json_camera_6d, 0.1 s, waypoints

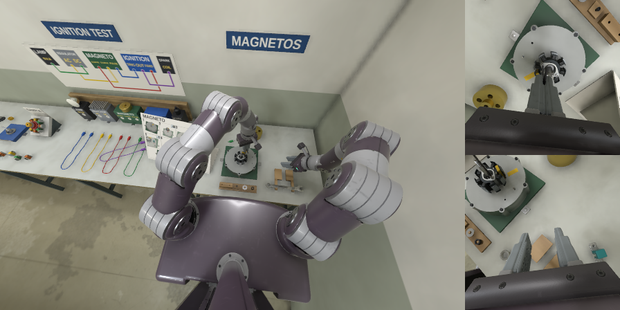R 294 37 847, -43 1 90, 73 -59 35, 40. L 73 -35 856, 0 50 86, -94 30 -17, 3. Base. Camera 1688, 0 -50 -87
{"right": {"position": [0.294, 0.037, 0.847], "rotation": [-0.538, -0.805, -0.249, 0.726, -0.593, 0.348], "gripper": 0.040}, "left": {"position": [0.073, -0.035, 0.856], "rotation": [0.347, 0.810, -0.473, -0.938, 0.302, -0.171], "gripper": 0.003}, "base": [0.000, 0.000, 0.000]}

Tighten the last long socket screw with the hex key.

{"right": {"position": [0.295, 0.038, 0.847], "rotation": [-0.538, -0.805, -0.249, 0.726, -0.593, 0.348], "gripper": 0.040}, "left": {"position": [0.074, -0.034, 0.855], "rotation": [-0.584, 0.706, -0.400, -0.811, -0.504, 0.296], "gripper": 0.000}, "base": [0.000, 0.000, 0.000]}
